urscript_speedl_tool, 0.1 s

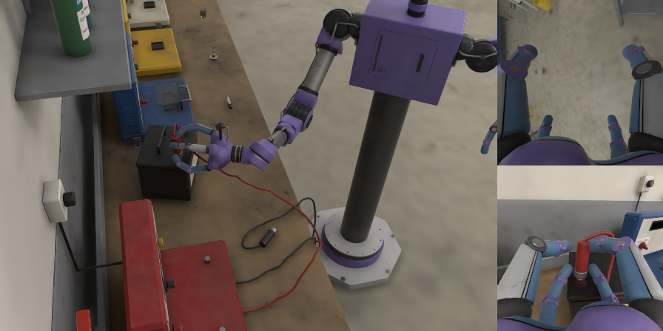R -200 1113 1218, -99 2 17, 13 70 70, 54, tips 0 -37 179, 37 0 178, 1 37 179, -37 0 179. L 834 970 1070, -2 81 -59, -95 18 27, 195, tips 0 110 179, 110 0 179, 0 -110 179, -110 0 179. Camera 1355, 2 70 71, 100 -3 0

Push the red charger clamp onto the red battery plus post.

speedl(in_tool([0.000, 0.000, 0.000, 0.00, 0.00, 0.00]), a=5) # right
rq_move(182) # right
set_thumb([0.000, 0.000, 0.000]) # right
set_index([0.000, 0.000, 0.000]) # right
set_middle([-0.009, 0.003, 0.007]) # right
set_ring([0.000, 0.000, 0.000]) # right
speedl(in_tool([0.000, 0.000, 0.000, 0.00, 0.00, 0.00]), a=5) # left
rq_move(0) # left
set_thumb([0.000, 0.000, 0.000]) # left
set_index([0.000, 0.000, 0.000]) # left
set_middle([0.000, 0.000, 0.000]) # left
set_ring([0.000, 0.000, 0.000]) # left
